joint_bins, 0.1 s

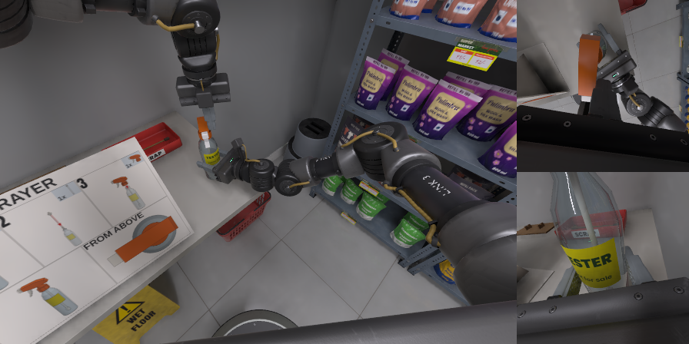R joints 73 11 -121 82 30 -19 -100, 626 111 75, 57 80 -18, 82 -58 1, 57. L joints 120 1 -122 75 -67 37 -12, 588 69 240, 0 0 -100, 8 -100 0, 0. Torso joints 761. Base. Camera 126 -7 592, 63 -6 -77, -10 -100 0

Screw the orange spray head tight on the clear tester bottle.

128 128 128 128 128 128 128 106 130 125 122 118 126 136 119 93 128 128 128 128
